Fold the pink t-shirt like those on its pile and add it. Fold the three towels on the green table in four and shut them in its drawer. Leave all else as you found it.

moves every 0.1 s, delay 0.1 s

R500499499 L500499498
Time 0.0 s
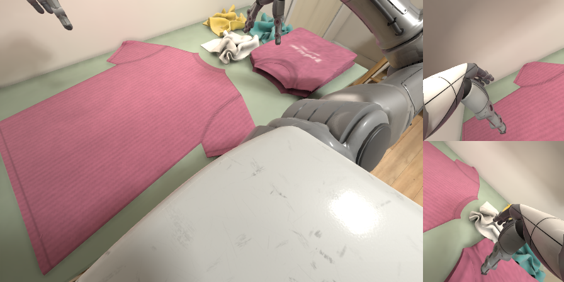C561 R537562392500600500429500570104t509490633i525612635m507613635r489613631e619549328 L404536362500600500571500430104t509510633i525388635m506387635r489387631e387495264 E455561

E510497
E535490
L500499499 E569481
E601472
E622466
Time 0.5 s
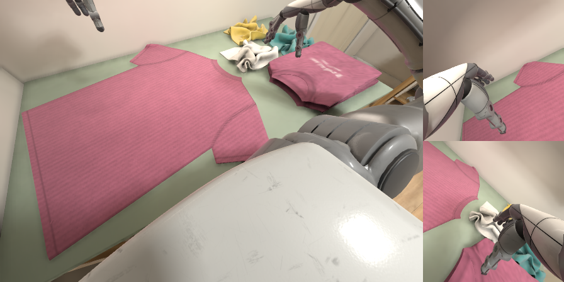C558 R571563378500600500446500584104t509490633i525612635m507613635r489613631e636550296 L434537378500600500554500416104t509510633i525388635m506387635r489387631e396496286 E468558

E626464
E612468
E582476
hold
hold
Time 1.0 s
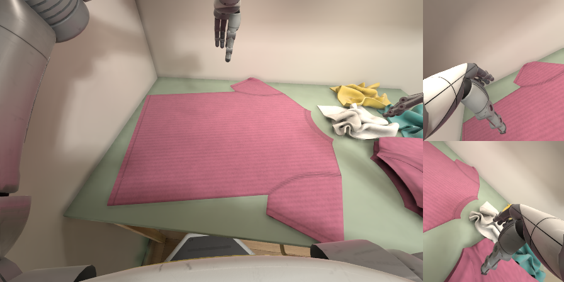C549 R633565316500600500497500600104t509490633i525612635m507613635r489613631e647553213 L516539386500600500503500400104t509510633i525388635m506387635r489387631e436499327 E499549

hold
hold
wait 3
E498494
E489472
E476439
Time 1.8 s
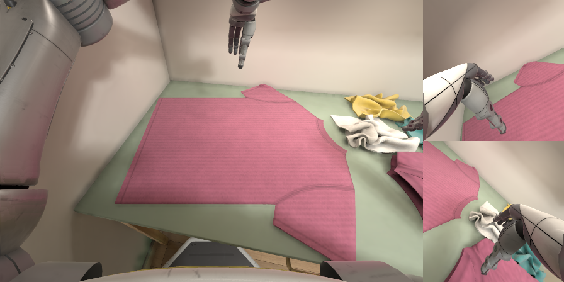C547 R635566313500600500499500600104t509490633i525612635m507613635r489613631e647553210 L518540385500600500501500400104t509510633i525388635m506387635r489387631e437499327 E499547

E462405
E453382
E450376
E456389
E467418
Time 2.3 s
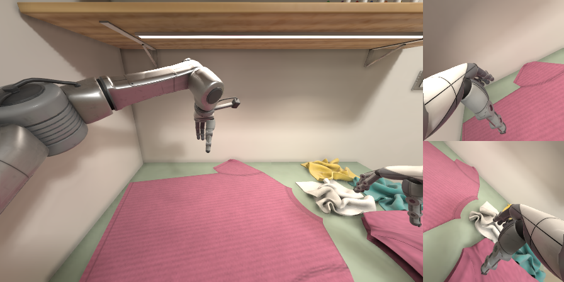C518 R616577331500600500480500598104t509490633i525612635m507613635r489613631e648564232 L488551380500600500520500402104t509510633i525388635m506387635r489387631e420510308 E488518

hold
hold
hold
hold
hold
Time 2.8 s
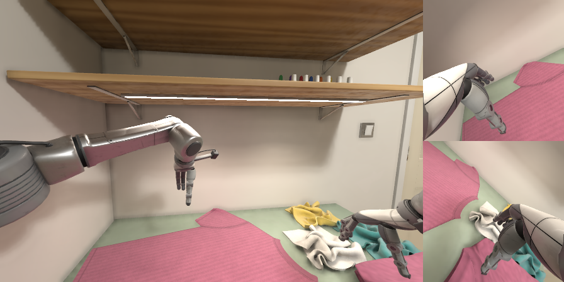C505 R607582340500600500472500596104t509490633i525612635m507613635r489613631e647570244 L475557378500600500528500404104t509510633i525388635m506387635r489387631e413516300 E483506

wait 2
E494503
E474513
E443527
E409544
E380557
E361566
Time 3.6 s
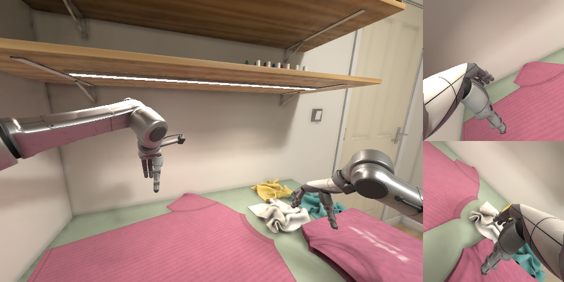C512 R575579365500600500449500586104t509490633i525612635m507613635r489613631e637567281 L438553369500600500551500414104t509510633i525388635m506387635r489387631e397513278 E469513

E356569
E365564
E388554
E421538
hold
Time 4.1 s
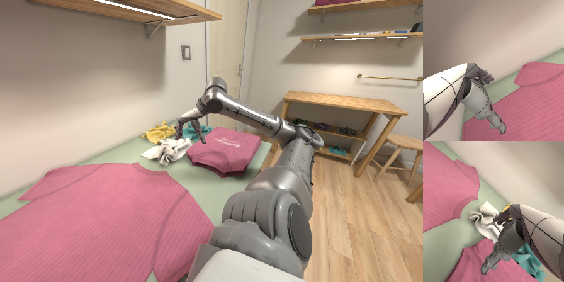C532 R460571385500600500404500529104t509490633i525612635m507613635r489613631e562559365 L356545296500600500596500471104t509510633i525388635m506387635r489387631e386504201 E427533

hold
hold
hold
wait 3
E495505
E480520
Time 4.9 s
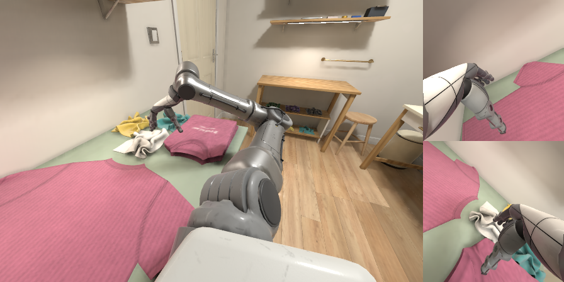C534 R449570382500600500403500522104t509490633i525612635m507613635r489613631e553558370 L351544286500600500597500478104t509510633i525388635m506387635r489387631e389504194 E423534

E465534
E463536
hold
hold
hold
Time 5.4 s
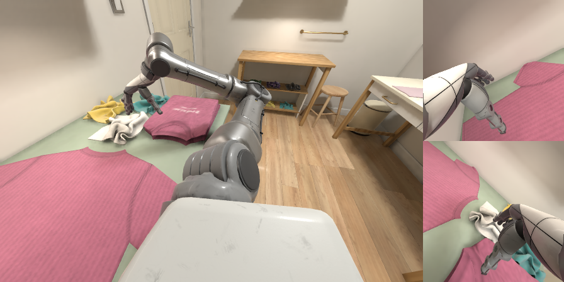C542 R428567377500600500400500509104t509490633i525612635m507613635r489613631e533555379 L345542268500600500600500491104t509510633i525388635m506387635r489387631e394501182 E415542

hold
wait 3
E505501
E522502
E550504
E582506
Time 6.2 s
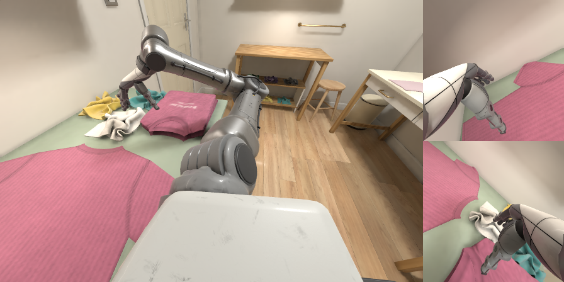C543 R432567379500600500401500511104t509490633i525612635m507613635r489613631e537555378 L346541273500600500599500489104t509510633i525388635m506387635r489387631e393501185 E417543

E613507
E637509
E654510
E662511
E661511
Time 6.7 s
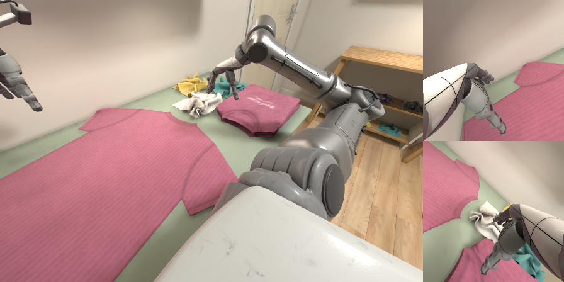C545 R534566388500600500427500569104t509490633i525612635m507613635r489613631e617554325 L401540354500600500573500431104t509510633i525388635m506387635r489387631e386500256 E453546

E650510
E631509
E604507
E571505
hold
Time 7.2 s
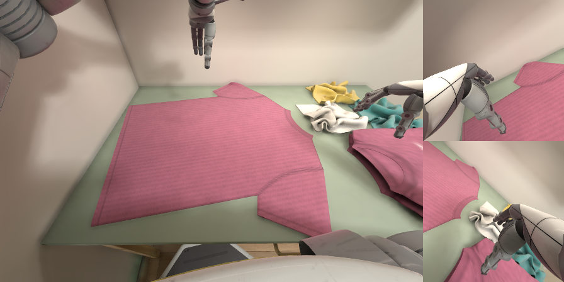C548 R628565325500600500491500600104t509490633i525612635m507613635r489613631e648553222 L506539387500600500509500400104t509510633i525388635m506387635r489387631e430499323 E495548

hold
hold
hold
hold
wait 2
B499498500
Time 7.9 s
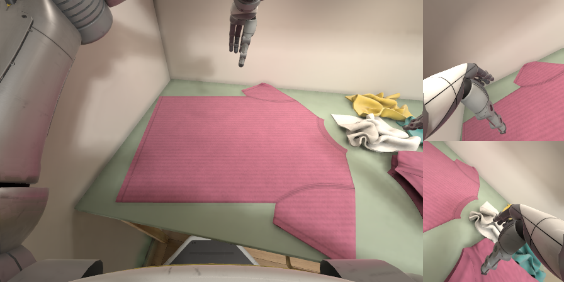C548 R635565312500600500500500600104t509490633i525612635m507613635r489613631e647553209 L520539386500600500500500400104t509510633i525388635m506387635r489387631e438499329 E500549

B496493500
B491485500
B486476500
B482467500
B478460500
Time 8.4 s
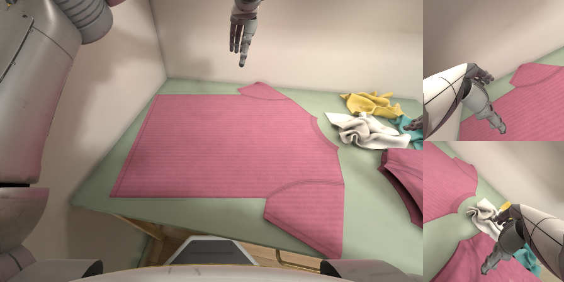C548 R636565312500600500500500600104t509490633i525612635m507613635r489613631e647553208 L520539385500600500500500400104t509510633i525388635m506387635r489387631e439499328 E500549

B474453499
B471448499
B469443500
B467440500
B465438499
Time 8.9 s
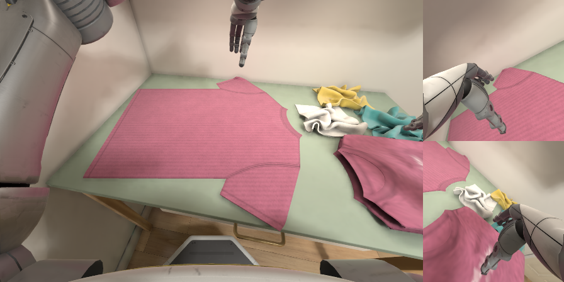C548 R636565312500600500500500600104t509490633i525612635m507613635r489613631e644553210 L520539386500600500500500400104t509510633i525388635m506387635r489387631e436499330 E500549

B465438499
B466439500
B467441500
B469444499
B472449499
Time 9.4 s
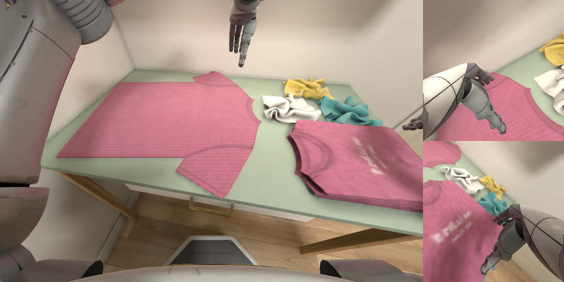C548 R635565312500600500500500600104t509490633i525612635m507613635r489613631e644553210 L520539386500600500500500400104t509510633i525388635m506387635r489387631e435499330 E500549

B475455500
B479462500
B483469500
B487478499
B492487500
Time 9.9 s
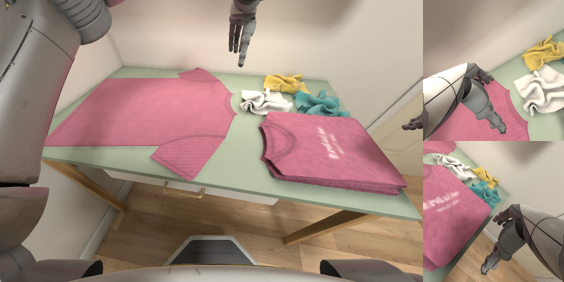C548 R635565313500600500500500600104t509490633i525612635m507613635r489613631e646553209 L519539386500600500500500400104t509510633i525388635m506387635r489387631e437499329 E500549

R498498499
hold
hold
hold
hold
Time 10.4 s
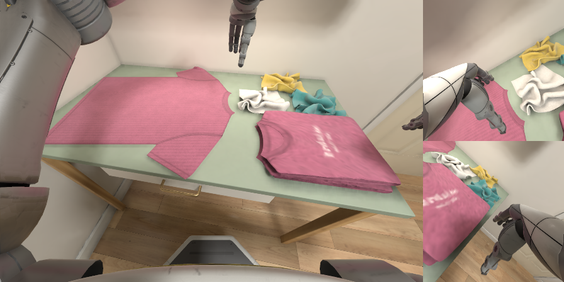C548 R635565312500600500500500600104t509490633i525612635m507613635r489613631e647553208 L520539386500600500500500400104t509510633i525388635m506387635r489387631e438499329 E500549

hold
hold
hold
R499498499
R499497499
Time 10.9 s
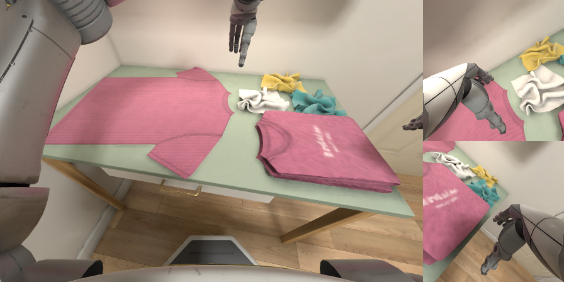C548 R635565312500600500500500600104t509490633i525612635m507613635r489613631e647553209 L520539386500600500500500400104t509510633i525388635m506387635r489387631e438499329 E500549

R499495499e500495501 Le502499501
R499492499e500492500 L499500499e501497502
R499490499e500490500 Le501496503
R499489499e500490501 Le501496503
R499488499e500488501 Le501495503
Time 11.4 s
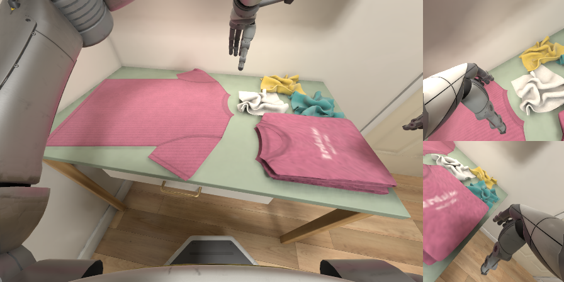C548 R635565312500600500500500600104t509490633i525612635m507613635r489613631e647553209 L520543386500600500500500400104t509510633i525388635m506387635r489387631e438500329 E500549

R499486499e500486501 Le500493503
R499483499e500484501 Le500492503
R499482499e500483501 Le500492504
R499481499e500481500 Le500492504
R499480499e500479500 Le500491504
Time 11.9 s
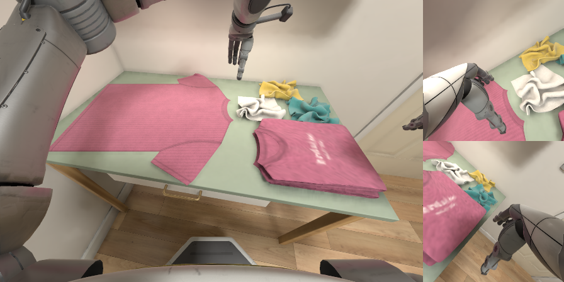C548 R635565312500600500500500600104t509490633i525612635m507613635r489613631e647553209 L520552386500600500500500400104t509510633i525388635m506387635r489387631e437504331 E500549

R499479499e500479501 Le501491504
R499477499e500478501 Le501490504
R499477499e500477501 Le501490504
R499476499e500477501 Le501490504
R499476499e500477501 Le501490504
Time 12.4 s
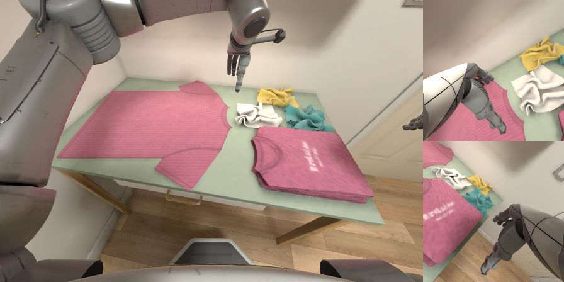C548 R635565312500600500500500600104t509490633i525612635m507613635r489613631e647553209 L520563386500600500500500400104t509510633i525388635m506387635r489387631e436510333 E500549

R499475499e500476501 Le502489504
R499475499e500476501 Le502489503
R499475499e501477502 Le502490503
R499476499e501478502 Le502491503
R499476499e501478502 Le502491503
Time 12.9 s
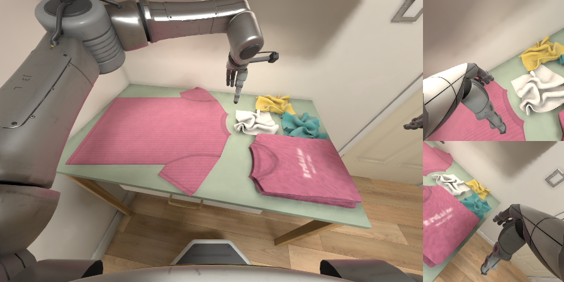C548 R635564312500600500500500600104t509490633i525612635m507613635r489613631e647552209 L520574386500600500500500400104t509510633i525388635m506387635r489387631e436515334 E500549

R499476498e500478501 Le502492503
R499477499e500478501 Le502491503
R499479499e500478500 Le503490503
R499480499e500478500 Le503490503
R499481499e500478499 Le503490502
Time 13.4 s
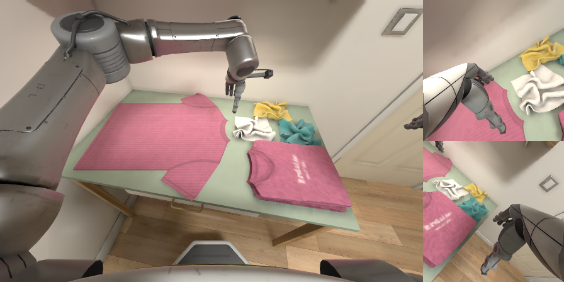C548 R635564312500600500500500600104t509490633i525612635m507613635r489613631e647554209 L520585386500600500500500400104t509510633i525388635m506387635r489387631e436521335 E500549

R499482499e500480500 Le503492502
R499484498e500484501 Le503494502
R499485499e500486501 L499498499e503495501
R499487499e501488501 Le503496501
R499488499e501489502 Le502497501
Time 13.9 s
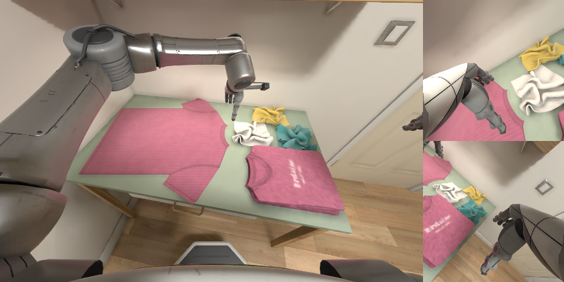C548 R635565312500600500500500600104t509490633i525612635m507613635r489613631e647553208 L520594385500600500500500400104t509510633i525388635m506387635r489387631e437525336 E500549

R499490499e500491501 Le502497501
R499493499e500492500
R498495498 L499498499
R498497498
hold
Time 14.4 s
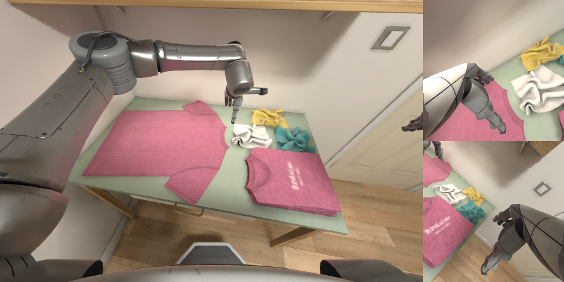C548 R635566312500600500500500600104t509490633i525612635m507613635r489613631e647553208 L520597385500600500500500400104t509510633i525388635m506387635r489387631e437527337 E500549

hold
R499498499
hold
Lt500499500i500501500m500501500r500501500
L492500497500498500500t501496501i500504501m500505500r500505500
L484501494500496500500t501493501i500507501m500508500r500508500
L473503492500494500500t502490500i500510500m500510500r500510500
L465504490500492500500t502489500i500511500m500510500r500510500
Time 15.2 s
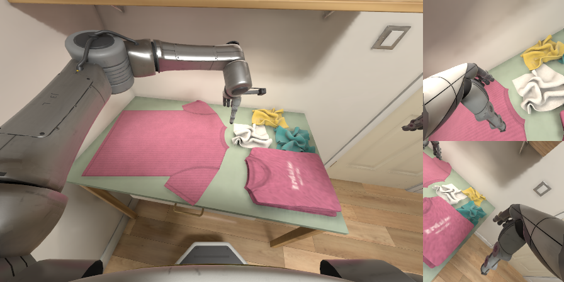C548 R635566312500600500500500600104t509490633i525612635m507613635r489613631e646553208 L516598384500600500504500400095t510504634i525394636m506394635r489393631e432527336 E500549

L459504488500490500500t502491500i500509499m500511500r500511500
L455505487500488500500t501491500i500509500m500511500r500511500
L454506487499488500500t502490500i500510500m500511500r500511500
L454506486499488501500t502489500i500511500m500511500r500511500
L454505486499488501500t502490500i500511500m500510500r500510500
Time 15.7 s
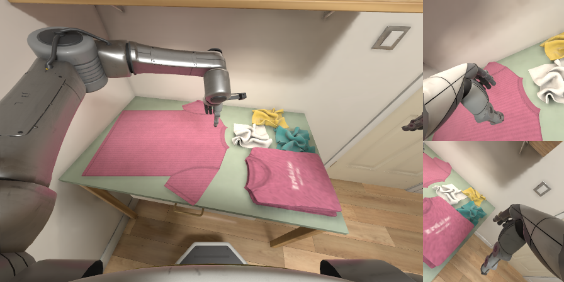C548 R635565312500600500500500600104t509490633i525612635m507613635r489613631e647553208 L496601379501600500521500402066t512490634i525408636m506409635r489408631e419525335 E500549

L454505486500488501500t501492500i500505500m500505500r500505500
L453506487499488501500t500498500i500504500m500504500r500504500
L453507487499488500500t500498500
L454506487499488500500t500496500i500504500m500502500
L454506486500489501500t500501500i500501500
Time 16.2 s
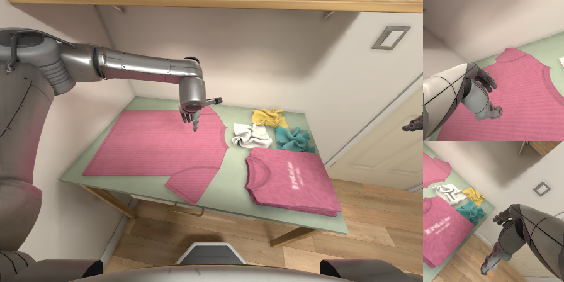C548 R636565312500600500500500600104t509490633i525612635m507613635r489613631e647553208 L470604372501600500544500410045t513480634i525419635m506419635r489419631e399525329 E500549

L454506486500489501500t500499500
L454506487499488500500
L454505487499488500500t500499500
L454506487500488501500
L454506487500488501500
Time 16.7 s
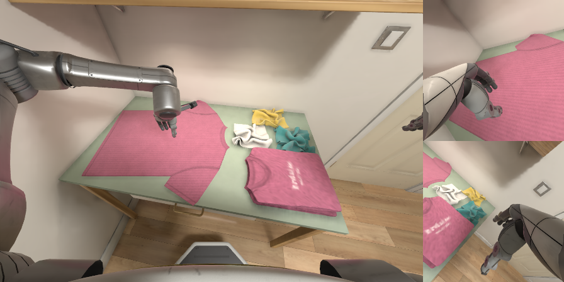C548 R636565312500600500500500600104t509490633i525612635m507613635r489613631e647553208 L447608365501600500561500421043t514479634i525420636m506420635r489419631e383525320 E500549

L454506487499488500500
L454506486499488500500
L454506487500489501500
L454506487500489501500
L454506487500488500500
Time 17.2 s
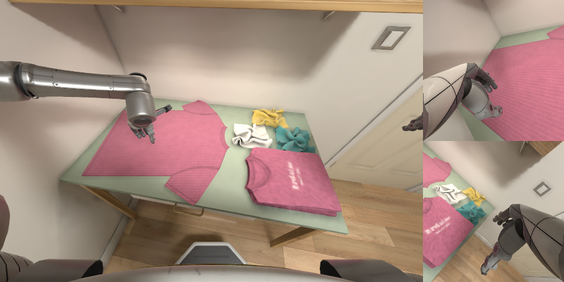C548 R636565312500600500500500600104t509490633i525612635m507613635r489613631e647553208 L425611359500600500575500434043t514479634i525420636m506420635r489419631e372526310 E500549

L455506486500488500500
L455506486500488500500
L454506487500488501500
L454506487500489501500
L458505488500490500500
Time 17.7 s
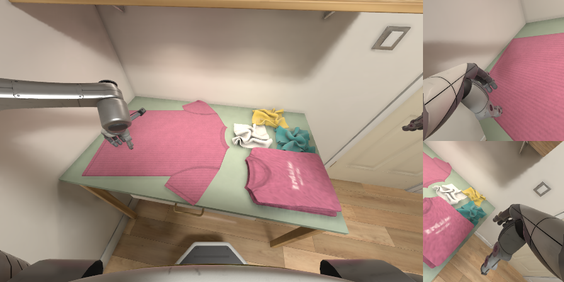C548 R636565312500600500500500600104t509490633i525612635m507613635r489613631e647553208 L399615352500600500589500454043t514479634i525420636m506420635r489419631e358526294 E500549

L463505489500491500500
L472503491500492500500
L480502494500494500500
L489501497
L495500498
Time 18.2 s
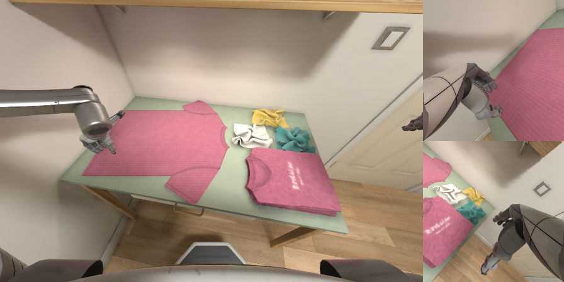C548 R636565312500600500500500600104t509490633i525612635m507613635r489613631e647553209 L384617348501600500594500466043t514479634i525420636m506420635r489419631e353526286 E500549

hold
L500499499
hold
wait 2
L500499498
hold
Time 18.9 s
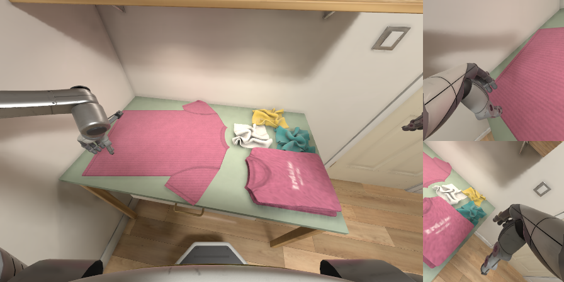C548 R636565312500600500500500600104t509490633i525612635m507613635r489613631e647553209 L383617348500600500594500466043t514479634i525420636m506420635r489419631e353526285 E500549

hold
hold
B497500500
B487500500
B475500500
B471500500
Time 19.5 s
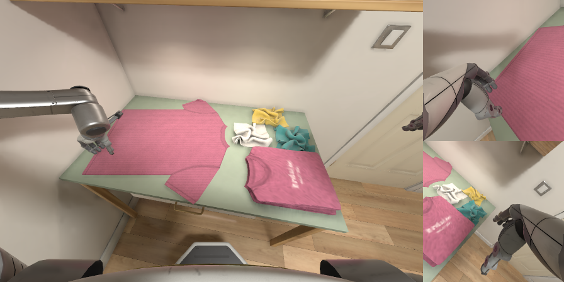C549 R636566312500600499500501600104t509490633i525612635m507613635r489613631e647553206 L384617346500600500594500466043t514479634i525420636m506420635r489419631e353525283 E500549

B478500500
hold
hold
hold
L499500501
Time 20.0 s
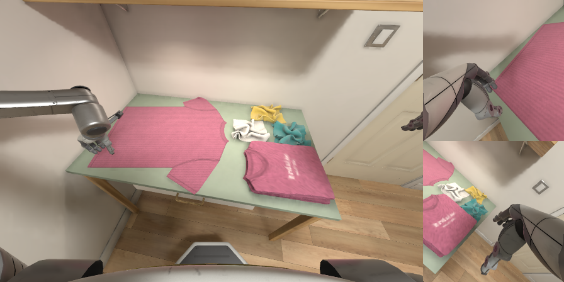C549 R636566312500600499500501600104t509490633i525612635m507613635r489613631e647553208 L384618347500600500594500466043t514479634i525420636m506420635r489419631e353526285 E500549

hold
hold
hold
hold
hold
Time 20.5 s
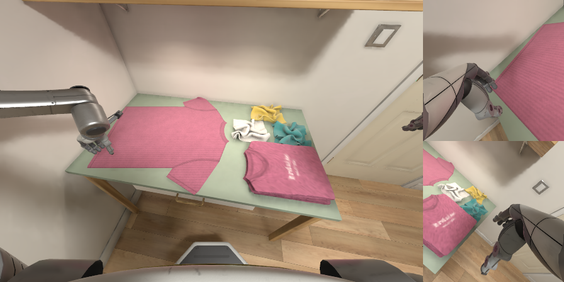C548 R636565312500600500500500600104t509490633i525612635m507613635r489613631e647553209 L383617348500600500594500466043t514479634i525420636m506420635r489419631e353525286 E500549

hold
hold
R499500498
R499503500500500501500
R498507503500501502500e500506504
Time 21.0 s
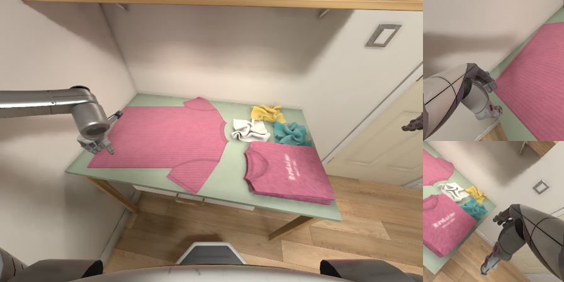C548 R636566313499600500500500600104t509490633i525612635m507613635r489613631e647553209 L383617347500600500594500466043t514479634i525420636m506420635r489419631e353525285 E500549

R497511505500501503500e500512506
R496516507500501503500e500516507
R494521509500501504500e500520509
R490525512500501506500e500522511
R486528515500501507500e499526515
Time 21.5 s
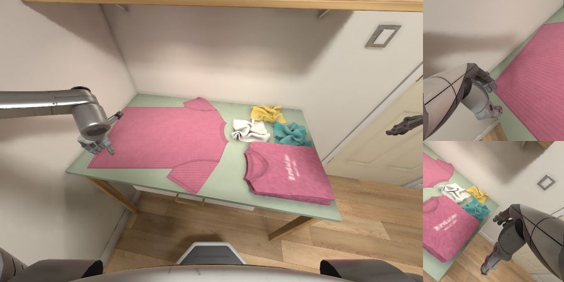C548 R633574316493600499502501600104t509490633i525612635m507613635r489613631e647560212 L383617347500600500594500466043t514479634i525420636m506420635r489419631e353525285 E500549

R481531518500501507500e497531520
R476533522500500507500e496532523
R469535526500498508500e495533527
R460535529500497508500e493535532
R451534531501496508500e490535537
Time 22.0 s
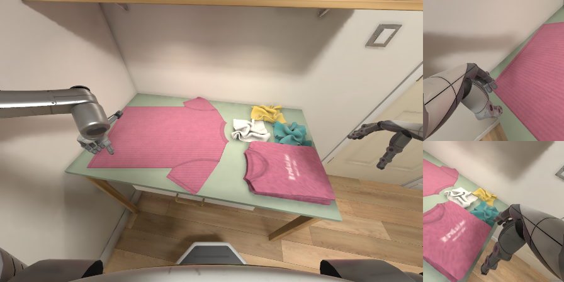C548 R618594330478598497500503600104t509490633i525612635m507613635r489613631e645578226 L383617347500600500594500466043t514479634i525420636m506420635r489419631e353525285 E500549

R442532533501494508500e488535541
R434530533500493508500e485533547
R425525532501491507500e483530551
R417521530501489506500e480527555
R411516526502488505500e476522558
